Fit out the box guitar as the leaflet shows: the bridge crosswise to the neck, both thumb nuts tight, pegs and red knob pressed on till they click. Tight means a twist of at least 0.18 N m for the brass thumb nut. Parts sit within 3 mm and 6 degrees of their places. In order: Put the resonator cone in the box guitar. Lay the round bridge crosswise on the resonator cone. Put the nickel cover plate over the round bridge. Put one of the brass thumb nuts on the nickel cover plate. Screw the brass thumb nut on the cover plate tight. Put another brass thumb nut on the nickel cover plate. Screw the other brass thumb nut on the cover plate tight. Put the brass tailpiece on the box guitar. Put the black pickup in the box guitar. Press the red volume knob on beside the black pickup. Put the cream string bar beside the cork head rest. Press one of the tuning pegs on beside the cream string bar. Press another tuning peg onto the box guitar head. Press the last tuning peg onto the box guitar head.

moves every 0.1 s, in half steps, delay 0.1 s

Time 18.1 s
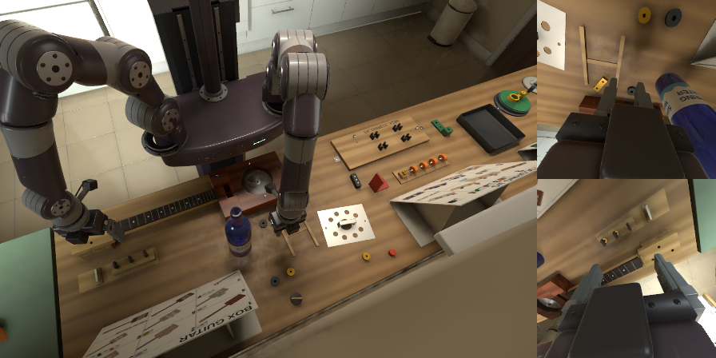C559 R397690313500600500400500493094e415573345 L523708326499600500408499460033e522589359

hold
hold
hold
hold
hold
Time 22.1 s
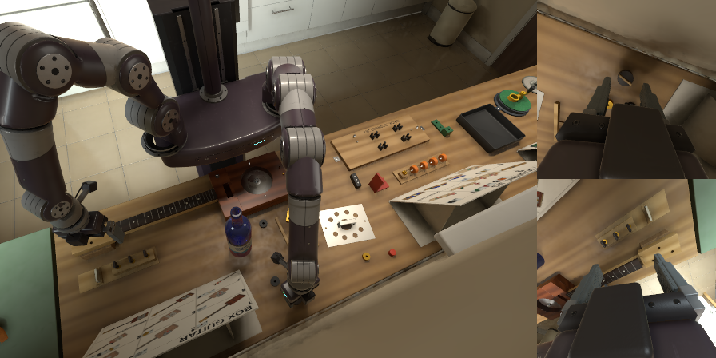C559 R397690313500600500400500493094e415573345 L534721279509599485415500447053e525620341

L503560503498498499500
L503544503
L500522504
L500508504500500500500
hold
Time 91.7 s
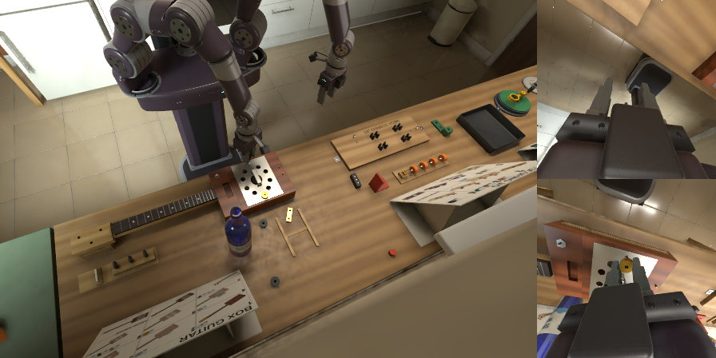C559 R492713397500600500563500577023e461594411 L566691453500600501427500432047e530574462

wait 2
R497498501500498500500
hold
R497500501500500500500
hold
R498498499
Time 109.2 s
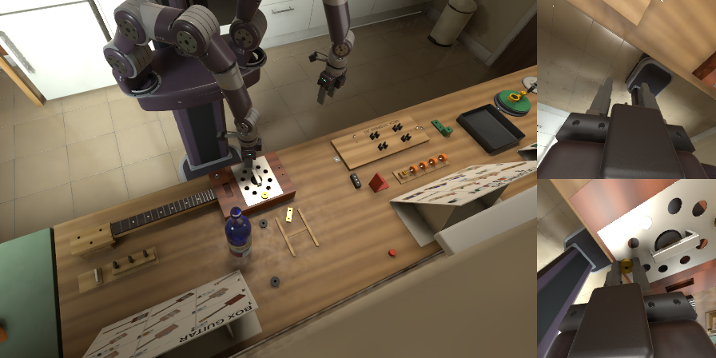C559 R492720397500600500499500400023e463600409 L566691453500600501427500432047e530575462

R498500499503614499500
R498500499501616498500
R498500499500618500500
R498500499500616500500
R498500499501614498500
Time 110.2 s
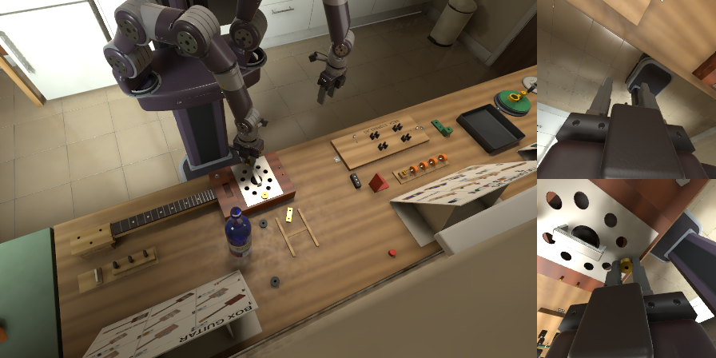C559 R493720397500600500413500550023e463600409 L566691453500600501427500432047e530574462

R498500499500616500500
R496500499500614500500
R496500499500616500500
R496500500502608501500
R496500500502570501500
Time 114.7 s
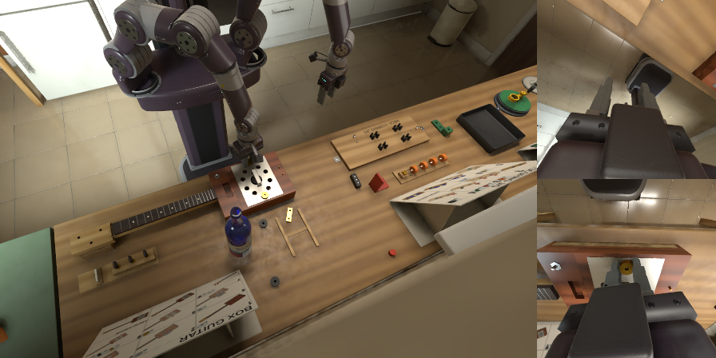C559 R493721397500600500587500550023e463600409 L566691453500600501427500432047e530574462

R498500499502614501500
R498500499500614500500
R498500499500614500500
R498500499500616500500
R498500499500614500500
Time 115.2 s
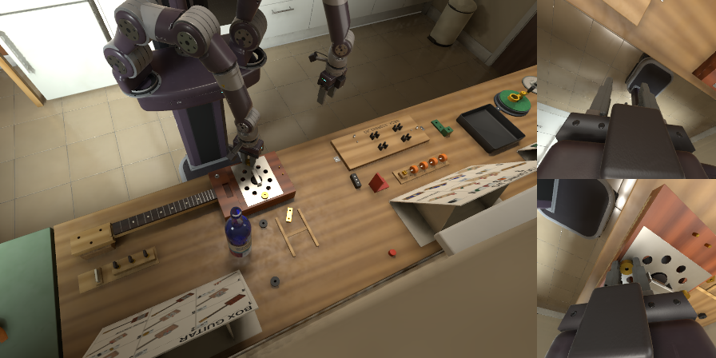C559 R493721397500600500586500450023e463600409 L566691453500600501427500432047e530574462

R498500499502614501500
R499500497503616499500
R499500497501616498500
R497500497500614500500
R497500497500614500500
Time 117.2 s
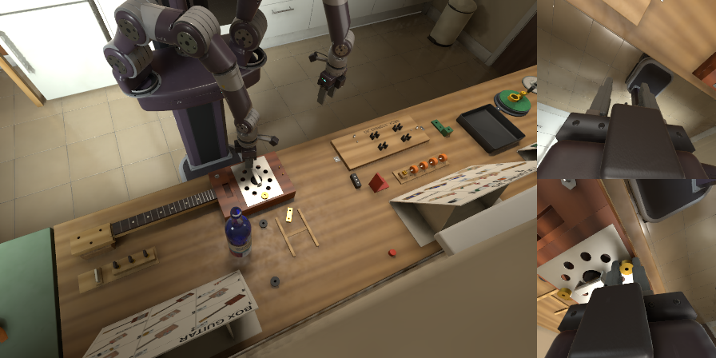C559 R493721397500600500498500600023e463601409 L566691453500600501427500432047e530574462

R497500501500528500500
hold
hold
R497500501500452500510
R497500501500402500509
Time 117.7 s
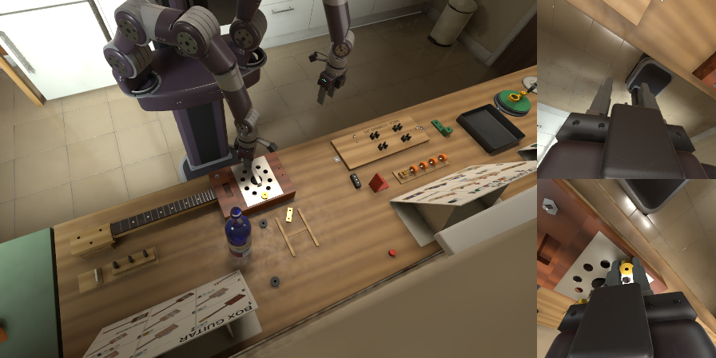C559 R493721397500600500516500599023e463601409 L566691453500600501427500432047e530574462

R497500501498380499500
R498498499498378499500
R498498499500380500500
R500498500500378500500
R499498502500376500500
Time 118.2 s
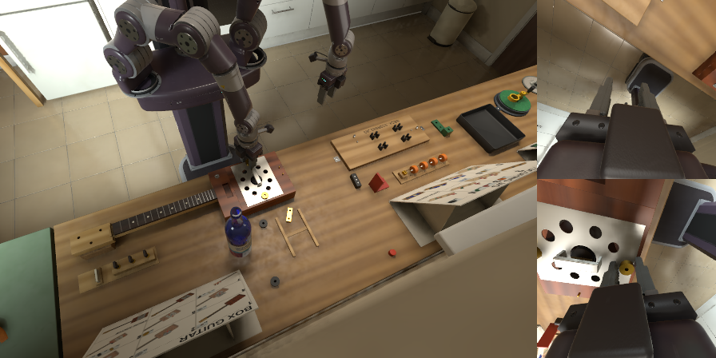C559 R492721397500600500421500562032e463601409 L566691453500600501427500432047e530574462

R497498501498378499500
R497498501498380499500
R497498501500380500500
R497498501500380500500
R497498501500378500500
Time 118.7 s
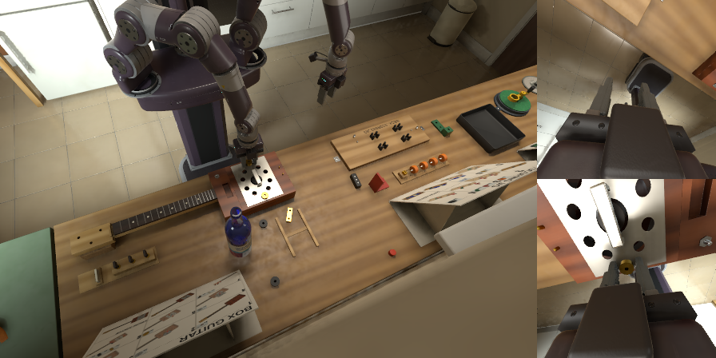C559 R493721397500600500409500459032e463601409 L566691453500600501427500432047e530574462

R497498501498378499500
R499498502498378499500
R499498502498380499500
R498498499497378501500
R498498499497378501500
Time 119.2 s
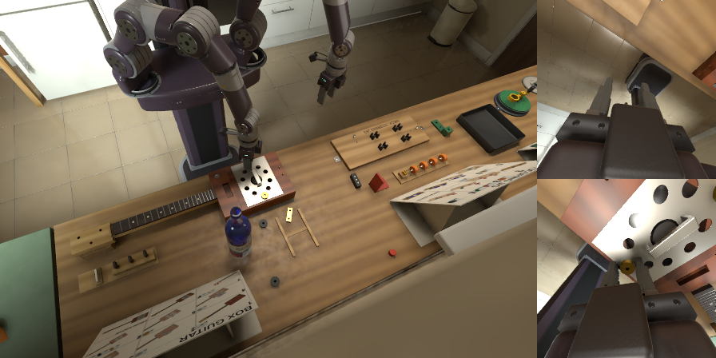C559 R493721397500600500495500400032e463601409 L566691453500600501427500432047e530574462

R497500501500378500500
R497500501500380500500
R498498499498388499500
R497498501498426499500
R497498501
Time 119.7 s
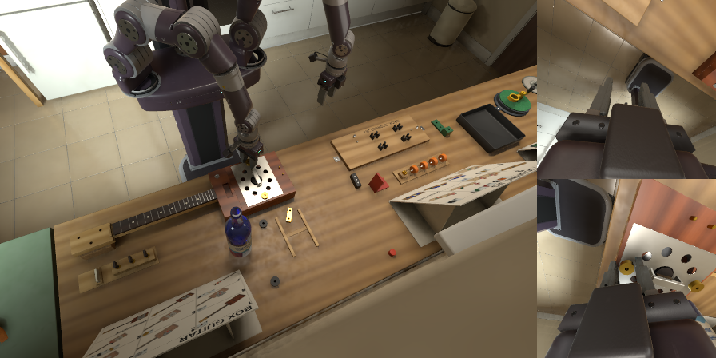C559 R493721397500600500584500446032e463601409 L566691453500600501427500432047e530574462

R497498501500496500500
hold
hold
R497498501500550500468
R497498501500598500500
R499500502500618500500
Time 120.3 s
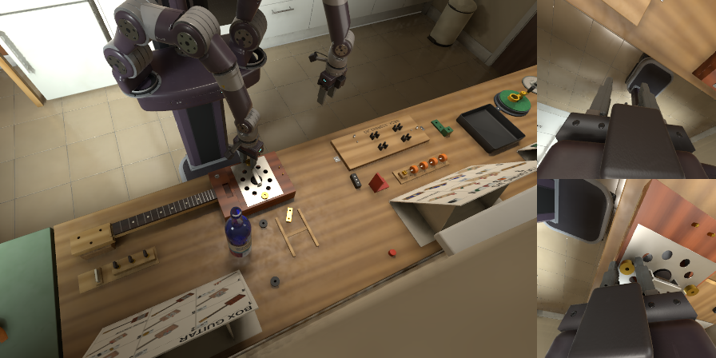C559 R493721397500600500580500440030e463601409 L566691453500600501427500432047e530574462

R499500502503622499500
R499500502503620499500
R499500502500620500500
R499500502500620500500
R499500502502622501500
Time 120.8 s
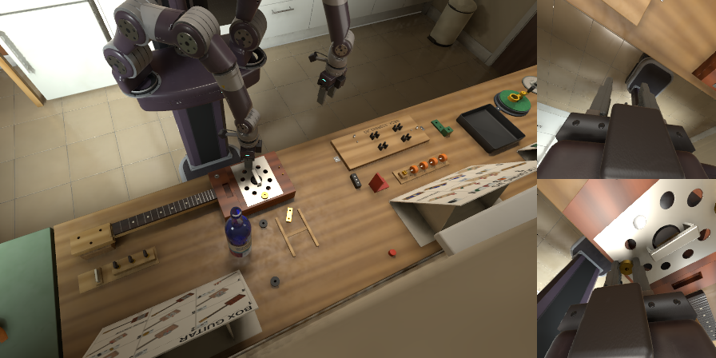C559 R493721397500600500485500401023e464601409 L566691453500600501427500432047e530575462

R499500502503620499500
R500500500501622498500
R500500500501622498500
R500500500501622498500
R500500500501620498500
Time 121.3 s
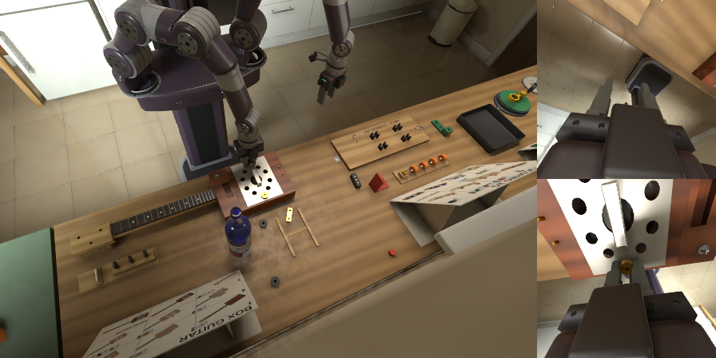C559 R493721397499600500405499469023e464601409 L566691453500600501427500432047e530575462

R500500500501620498500
R500500500501624498500
R500500500501624498500
R500500500501622498500
R500500500501620498500
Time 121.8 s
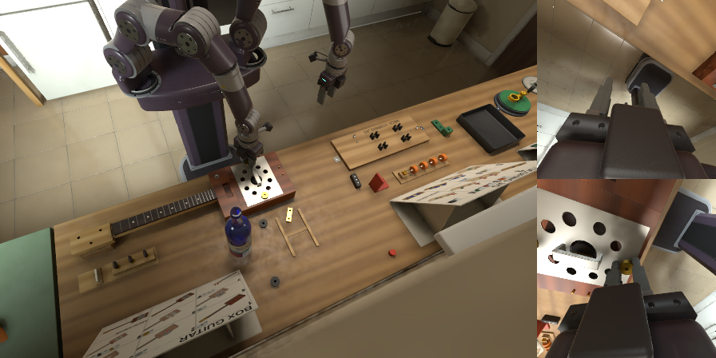C559 R492721397499600500429499570023e464601409 L566691453500600501427500432047e530575462

R498500499501622498500
R498498499500486500500
hold
hold
hold
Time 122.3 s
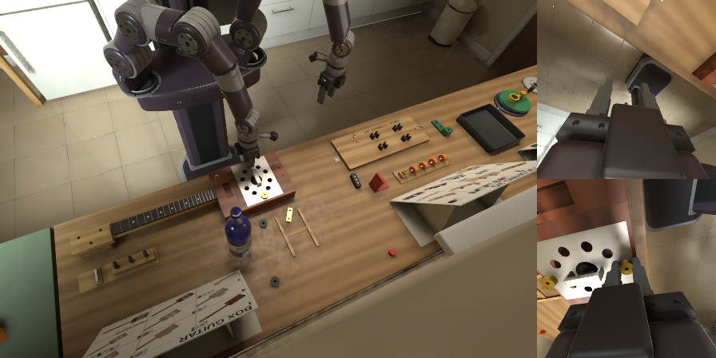C559 R493721397499600501460499592023e464601409 L566691453500600501427500432047e530575462

hold
R498498499500526500500
R498498499500548500500
R497498501500540500500
hold
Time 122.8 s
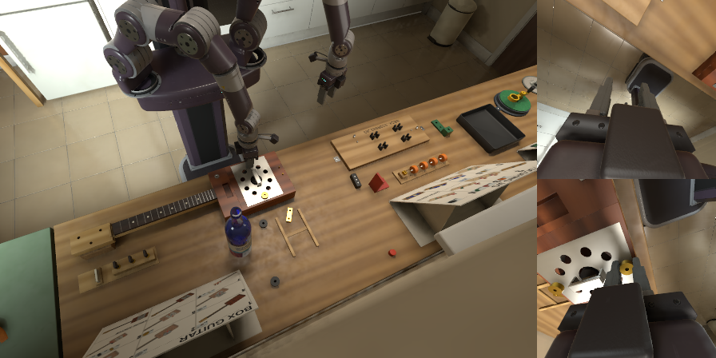C559 R492721397499600501478499598024e464601409 L566691453500600501427500432047e530574462

hold
hold
R500498500500502500524
hold
hold
hold
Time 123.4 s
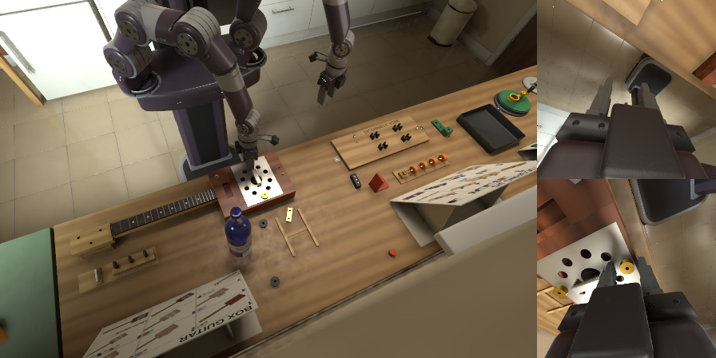C559 R493721397499600501481499598048e464601409 L566691453500600501427500432047e530574462

hold
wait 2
R494472500 L486504469500502500481
R484442498501498498500 L473510434500506500500
R456430488499488497500 L463514405500518500500
R422434475500474500500 L458516390498528499500
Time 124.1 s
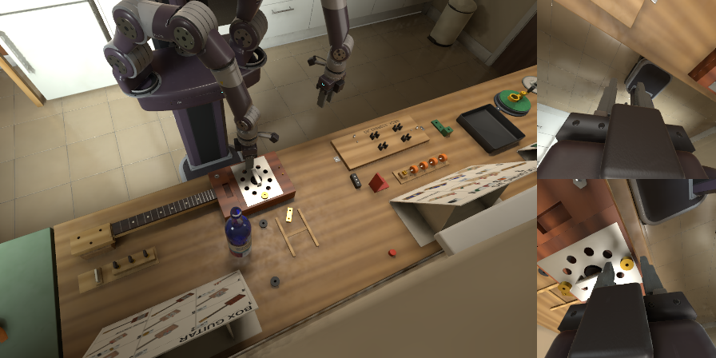C559 R492716397500600501481499598048e461596410 L564692446499600501426500433028e529575458

R393450466499462502500 L455518381498532499500
R378466461499458502500 L454518378498532499500
R372478460499456502500 L454518378497532501500
R368480459499454502500 L455518376497534501500
R367482461499452502500 L454518378496534500500
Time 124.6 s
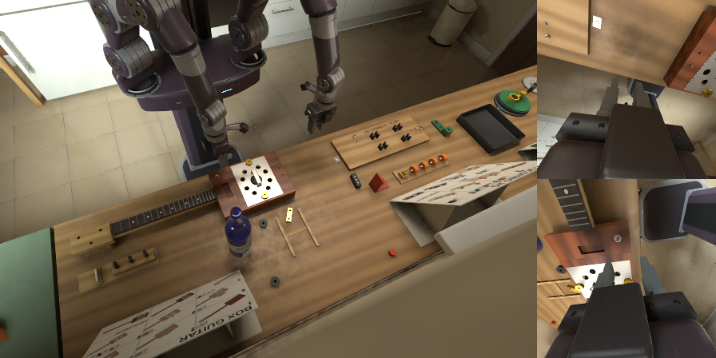C559 R466704388501600500452500587048e443582405 L553697416500600502411501455028e526580440

R367482461499452502500 L452520377496534500500
R366480465499454502500 L453520375497534501500
R365480466499454504500 L455520376497534501500
R366482471499454504500 L455518376496534500500
R362482474499454504500 L455520376496534500500
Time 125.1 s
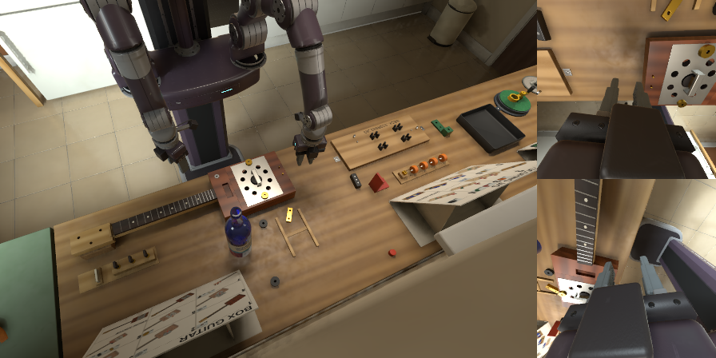C559 R433699378502600501420501560048e421576400 L542702384500600502401501483028e520590421

R364480477499454504500 L457524381497532501500
R363480478499454504500 L460532391497530501500
R361480482499452504500 L467540413497524501500
R361480482499452504500 L476546438496516500500
R368480482498456506500 L487540465
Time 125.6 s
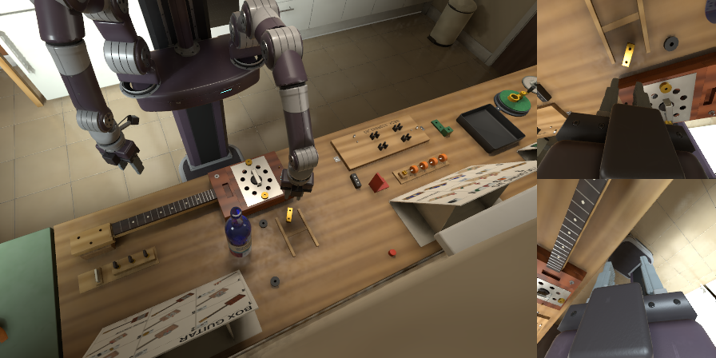C559 R398694372502600501403502523048e401573400 L531710355500600502401500510028e514608404

R379482487500460506500 L497532486
R397484489500474504500 L500518496
R422488492500488504500 L500508500
R455492496
R481496499 L501500503500500500500
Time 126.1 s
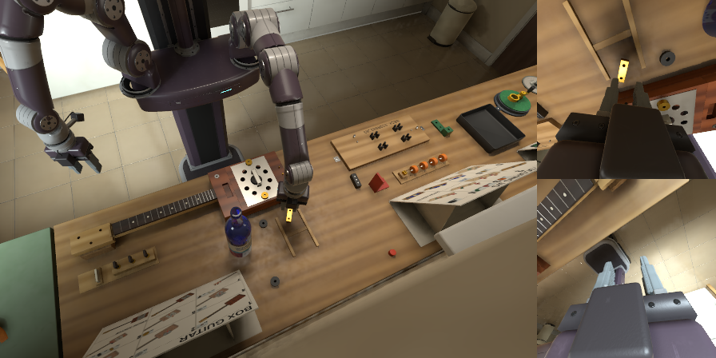C559 R371691368502600501400502495048e387574401 L529717350500600500401500513028e513615401

hold
hold
hold
hold
R501498503 L501498503
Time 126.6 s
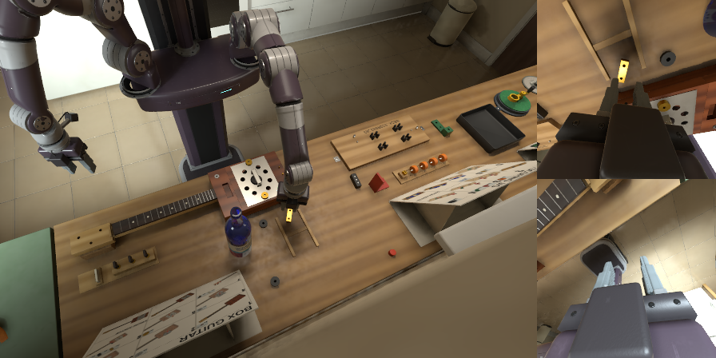C559 R368690367500600501400500494048e386574401 L529717350500600500401500513028e513616401

R503498503 L503498503
hold
hold
hold
L510522502500504500500
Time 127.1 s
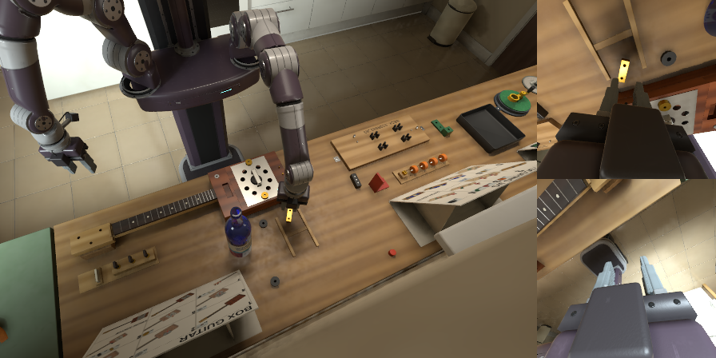C559 R368690367500600501400500494048e386574401 L530717350500600500401500513028e514616401

L517546500500508500500
L515560501
L506558502
L500548504
L499536504
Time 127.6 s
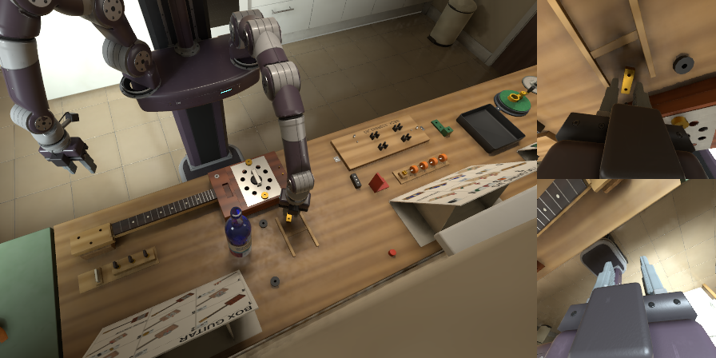C559 R369690367500600501400500494048e386574401 L532730350500600501401500517028e515625399

L499518502
hold
hold
L501498503
L501498503500500500471
hold
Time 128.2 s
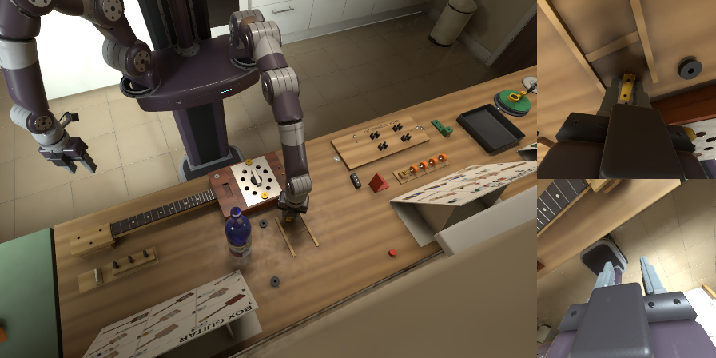C559 R368690367500600501400500494048e386574401 L532733350500600500401500517028e516629399

hold
hold
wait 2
L501476503
L501452503
L500432500
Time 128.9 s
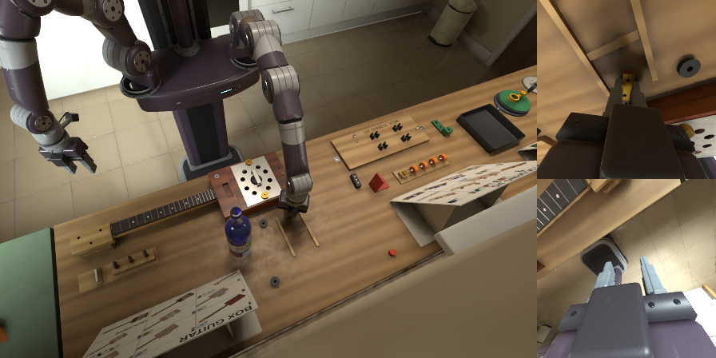C559 R368690367500600501400500494048e386574401 L532730350500600500401500517017e515628399

L497426507499498502500
L494416528499484502500
L490414554502470501500
L483434585502458501500
L476460609502450501500
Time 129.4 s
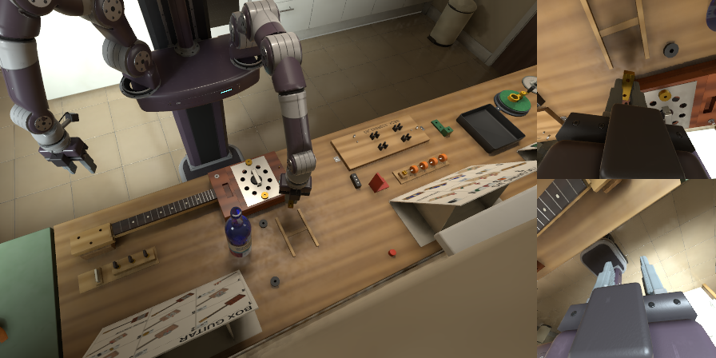C559 R368690367500600501400500494048e386574401 L530711357500600499400500503017e514609404

L473484618502448501500
L475498612502452501500
L479510595502464501500
L486518572502476501500
L491522546502486501500
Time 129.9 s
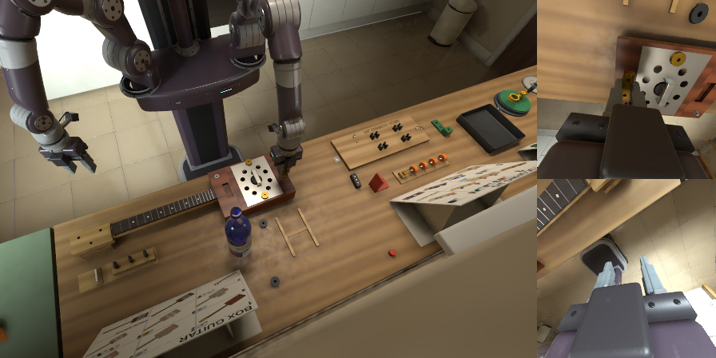C559 R368690367500600501400500494048e386574401 L524710383500600499406500465017e512593417

L496522522
L499514508
L500506504
hold
hold
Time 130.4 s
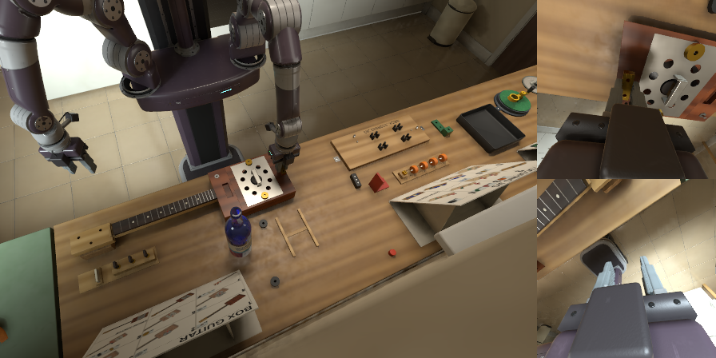C559 R368690367500600501400500494048e386574401 L523714388500600500408500461017e512594417

hold
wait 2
L501502503
L502506505
L504508508
L502508505
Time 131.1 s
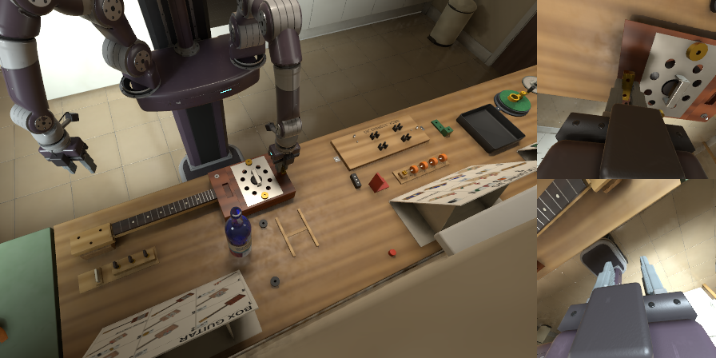C559 R368690367500600501400500494048e386574401 L524715388500600500408500461017e513595417

L501508503
L499508502
L501508503
L501508503
L502510501
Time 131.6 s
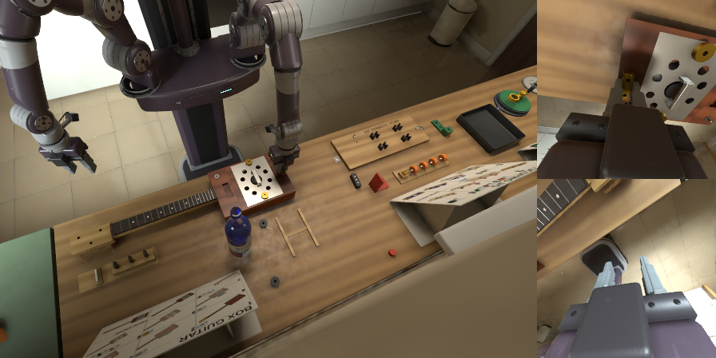C559 R368690367500600501400500494048e386574401 L524717389500600500408500461017e513597416

L500510500
L500508500
L502506501
L502502501
hold
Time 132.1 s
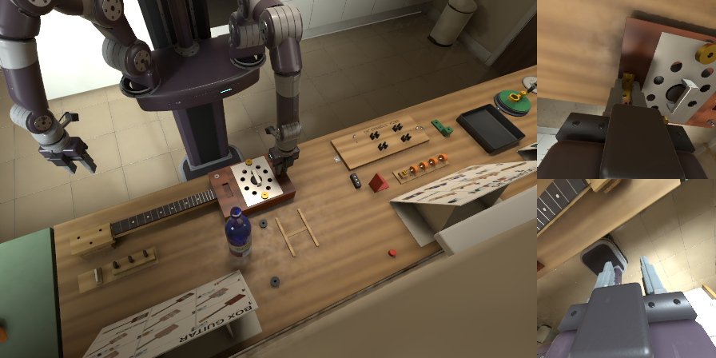C559 R368690367500600501400500494048e386574401 L524720388500600500408500461017e514599415

hold
L502498501
hold
hold
hold
L501498503
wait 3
L499498502500500500529
hold
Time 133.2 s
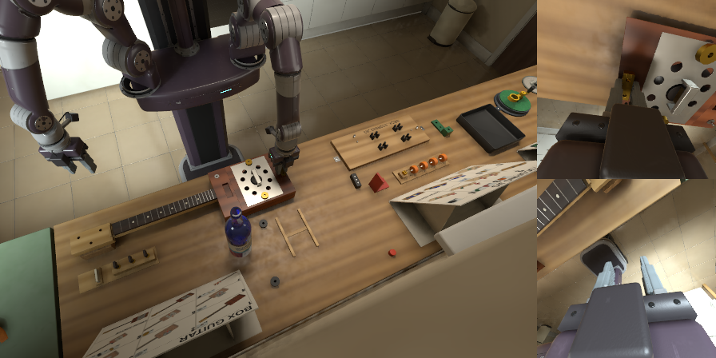C559 R368690367500600501400500494048e386574401 L524720389500600500408500461017e514599415

hold
hold
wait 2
L506476502500500500490
L515454499
L545448500500502500500
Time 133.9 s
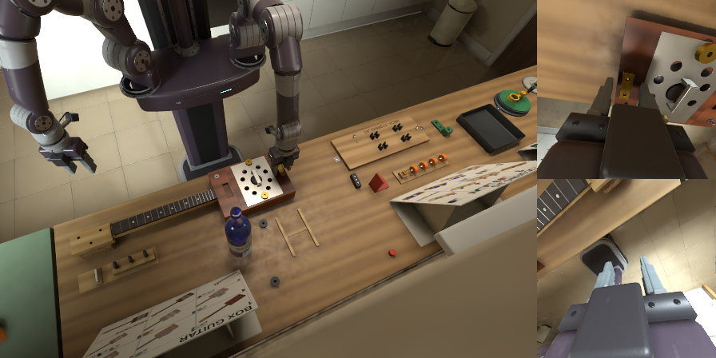C559 R368690367500600501400500494048e386574401 L524718388500600500408500461044e514597416

L575456498
L604472496500504500500
L619488496500506500500
L624496495500506500500
L624498495500506500500
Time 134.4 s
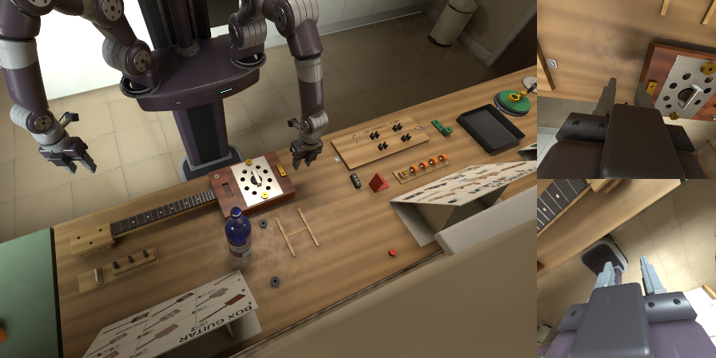C559 R368690367500600501400500494048e386574401 L544709387499600500407499463036e524594421

L623500497501506498500
L625500498499506497500
L624502495499506497500
L621506496
L615518496501504498500
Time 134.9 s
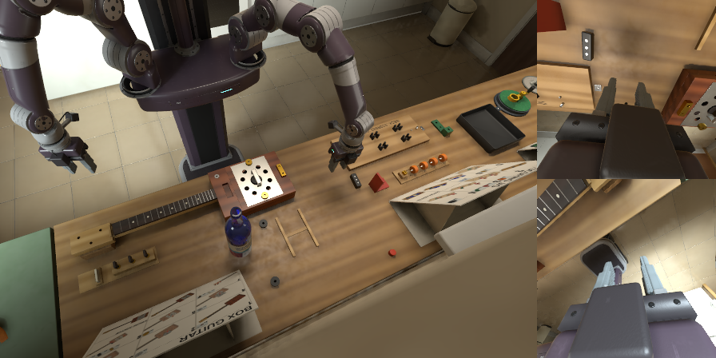C559 R369690367500600501400500494048e386574401 L576708386499600500405499468036e541605423

L601532497499506497500
L573546500
L543552499499502497500
L520544499
L506532500
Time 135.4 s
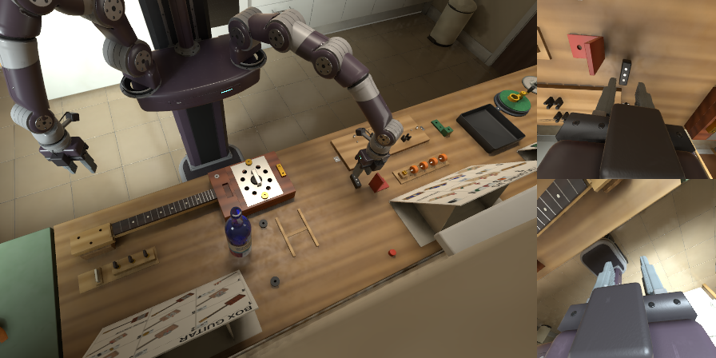C559 R369690367500600501400500494048e386574401 L598717385499600500404499472036e552626423

L502518501
L500510500
L500502500
hold
hold
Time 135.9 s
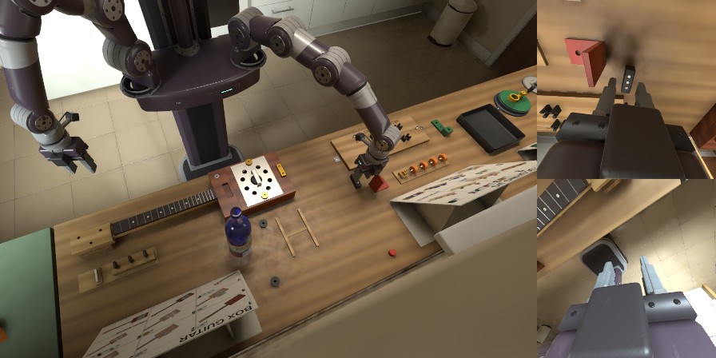C559 R369690367500600501400500494048e386574401 L600722385500600500404500472036e553631423

hold
hold
L497498501
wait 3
L492518505
L488536510500502500500
L490542509
